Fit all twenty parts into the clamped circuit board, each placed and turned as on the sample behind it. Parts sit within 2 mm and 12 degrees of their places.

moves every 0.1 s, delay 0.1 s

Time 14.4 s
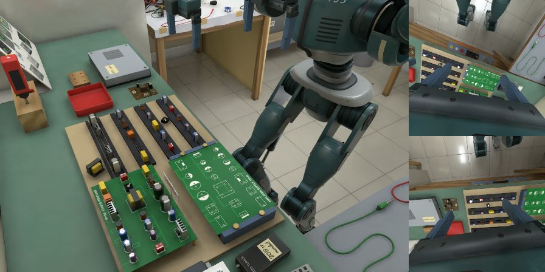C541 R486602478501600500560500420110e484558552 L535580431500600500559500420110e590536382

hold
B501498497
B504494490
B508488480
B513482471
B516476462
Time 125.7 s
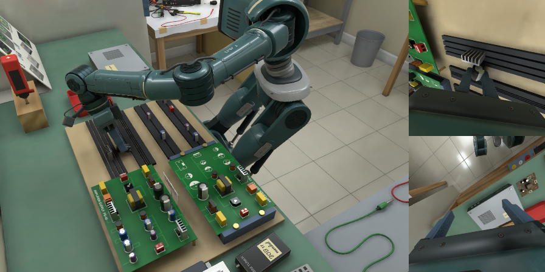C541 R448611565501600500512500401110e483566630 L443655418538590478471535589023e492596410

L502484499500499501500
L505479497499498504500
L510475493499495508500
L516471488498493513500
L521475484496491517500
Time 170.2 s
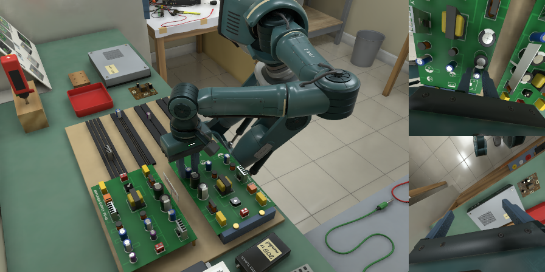C541 R448614565501600500512500401110e484568630 L489649389502600500411501454024e562588386

L496482504500506500500
L492489509500512500500
L486496517500522500500
L480499524500531500500
L477500528500536500500
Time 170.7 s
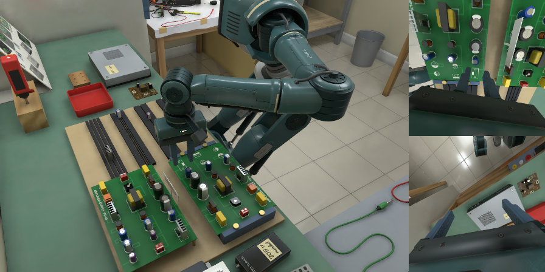C541 R448614565501600500512500401110e483568630 L484642394501600500403501476028e559589385

L476500530501538500500
Re500500500 L476500530501539500500e469501500
L475500530501540501500
L475499530500540501500
L476501530500539500500
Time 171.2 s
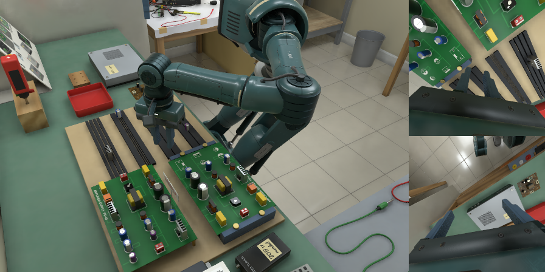C541 R448614565501600500512500401110e483568630 L472642408501600500408501539028e543590385

L476500530500538500500
L475500530501539501500
L475500530501539501500e466499509
L475500530500539501500
L475499530500539501500
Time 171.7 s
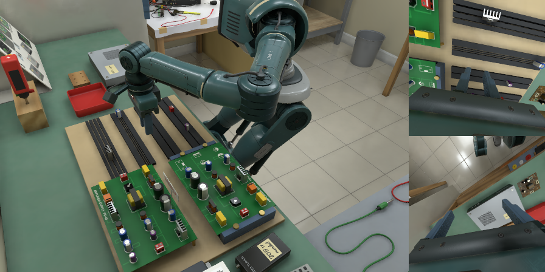C541 R448614565501600500512500401110e483568630 L458642426501600500463500593028e524591389

L476500530500539500500
L476500530500540500500
L475500530500539501500
L475500530500539501500
L475500530500539501500
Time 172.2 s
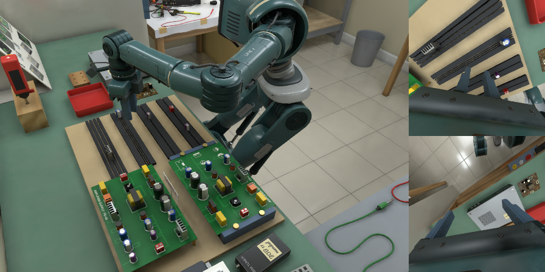C541 R448614565501600500512500401110e483569630 L445642442500600500534500594028e507592397

L476500530500539501500e471496523
L477501529500538501500
L480506523500531501500
L485511517500523500500
L492508510500513500500
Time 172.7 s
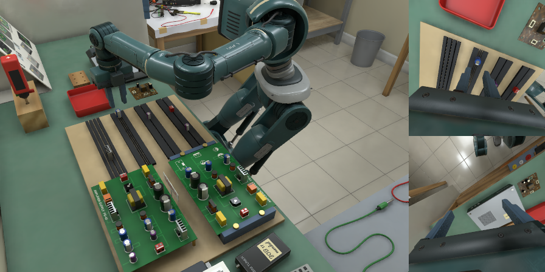C541 R448614565501600500512500401110e483568630 L433644456500600499584501554028e492591409

L497502504500506501500
L499500501
L500501500500500500500
L500501500
hold
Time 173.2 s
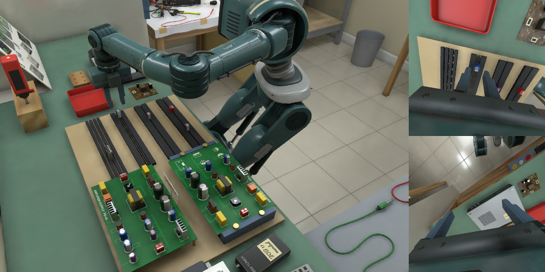C541 R448614565501600500512500401110e483568630 L432646458500600499588501547028e490592412

hold
L500505499
L500510499
L500515500
L500516500
L500515500500501500500
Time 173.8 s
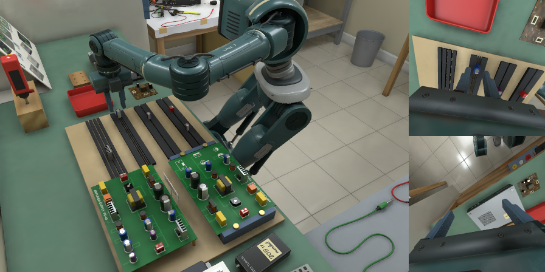C541 R448614565501600500512500401110e483569631 L432650458500600499588501547028e490594412

L500511500
L500507500
L500503500
L500501500
L500500500500500500471
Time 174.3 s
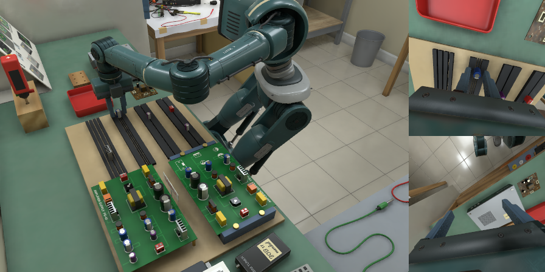C541 R448614565501600500512500401110e483569631 L431654458500600499589501546028e490596412

hold
hold
hold
hold
hold
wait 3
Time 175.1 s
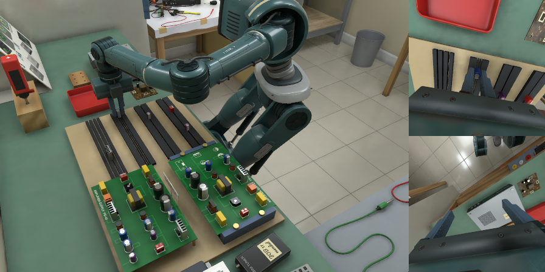C541 R448614565501600500512500401110e483569631 L431654458500600499589501546014e490596412

hold
L500494500
L501487500500499500500
L505480497500495500500
L510477493500489500500
L518477488500479500500
L526481483500470500500
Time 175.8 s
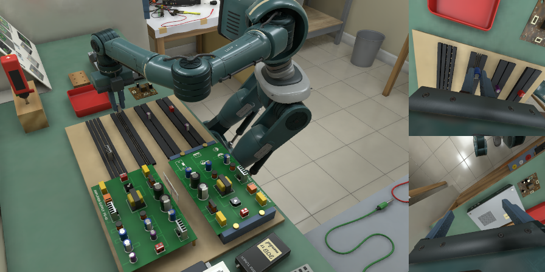C541 R448614565501600500512500401110e483569631 L434647457499600499585501553014e492593410

L532489479501464499500
L534496478501461499500
L534500478500460499500
L534500478500460499500
L534500478500461499500
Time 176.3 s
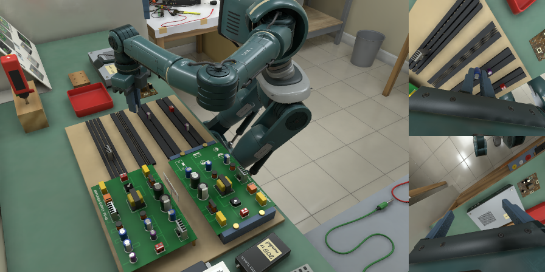C541 R448614565501600500512500401110e483569631 L450642446499600499536501593014e506591397

L534501478500461499500e536496482
L534501478500460499500
L535500478500460500500
L535499477500460500500
L534500478500461499500
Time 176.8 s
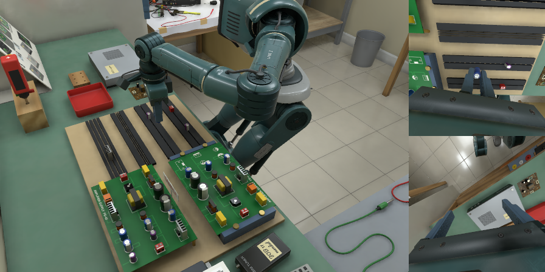C541 R448614565501600500512500401110e483569631 L468642434500600499464501593014e527591388

L534500478500460499500
L534500478500460499500
L534500478500460499500
L534500478500461499500
L534500478500461500500
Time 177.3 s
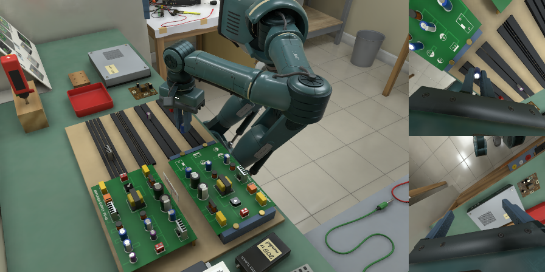C541 R448614565501600500512500401110e483569631 L486642422501600500411501545014e551590385

L534500478499461500500
L534500477499461499500e545499511
L532501478500462499500e542501513
L526507482500468499500
L520512487500476500500
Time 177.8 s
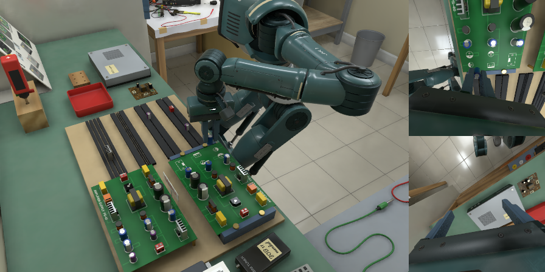C541 R448614565501600500512500401110e483569630 L505642410501600500403501475014e576589390

L512510493500487500500
L505504497500495500500
L501501499
L500501500
L500501500
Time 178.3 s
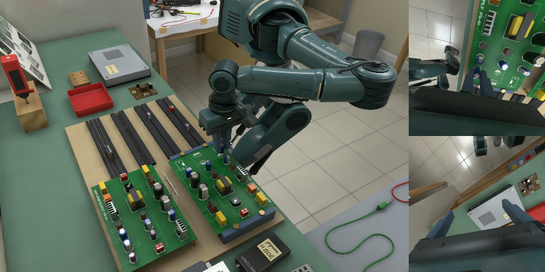C541 R448614565501600500512500401110e483569630 L510645407501600500412501453014e583588393

hold
hold
L500503499500499500500
L500505499
L499505500500499500500
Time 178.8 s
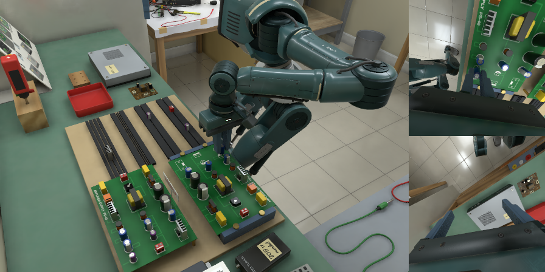C541 R448614565501600500512500401110e483569630 L510646406501600500412501453014e583587393

L499504501
L499503501
L500503500
hold
hold
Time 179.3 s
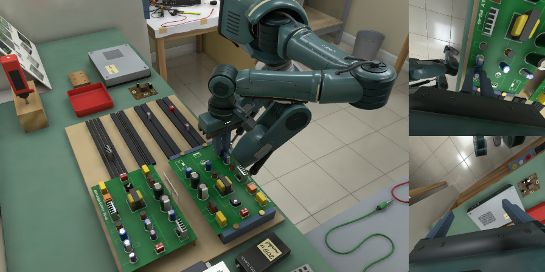C541 R448614565501600500512500401110e483569630 L510648407501600500412501452014e582587393

hold
L500501500
L500502500500500500510
hold
hold
hold
